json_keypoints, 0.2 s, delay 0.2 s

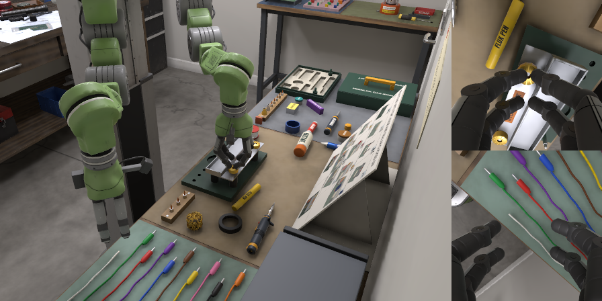R 319 -479 994, 0 0 -100, 75 -66 0, 56, tips 18 -36 147, 18 36 147, -18 36 147, -18 -36 146. L 399 -117 951, -1 6 -100, -94 -35 -1, 3, tips 19 12 147, 18 -7 146, -18 -10 147, -18 10 147. Base. Camera 792 -871 1551, -40 73 -56, 87 49 1
{"right": {"points": [318.2, -479.7, 1113.7, 290.3, -454.4, 993.7, 346.9, -504.5, 993.8], "thumb": [18.4, -36.0, 146.8], "index": [18.4, 35.6, 146.8], "middle": [-18.4, 36.2, 146.5], "ring": [-18.4, -36.0, 146.4]}, "left": {"points": [400.5, -124.7, 1071.0, 388.8, -121.0, 951.1, 410.1, -113.1, 951.4], "thumb": [18.6, 11.5, 146.8], "index": [18.4, -7.2, 146.4], "middle": [-18.4, -10.1, 146.9], "ring": [-18.4, 9.6, 146.9]}, "base": [0.0, 0.0, 0.000]}

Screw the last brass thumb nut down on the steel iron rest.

{"right": {"points": [319.5, -480.3, 1113.0, 291.5, -455.0, 993.0, 348.0, -505.0, 993.0], "thumb": [18.4, -35.4, 146.8], "index": [18.4, 35.5, 146.9], "middle": [-18.4, 36.3, 146.5], "ring": [-18.4, -35.6, 147.1]}, "left": {"points": [400.7, -125.0, 1074.8, 388.0, -119.8, 955.2, 406.6, -112.5, 955.2], "thumb": [19.0, 0.8, 141.4], "index": [18.4, -10.7, 148.4], "middle": [-18.4, -10.0, 147.0], "ring": [-18.4, 9.5, 146.9]}, "base": [-0.1, 0.0, 0.000]}
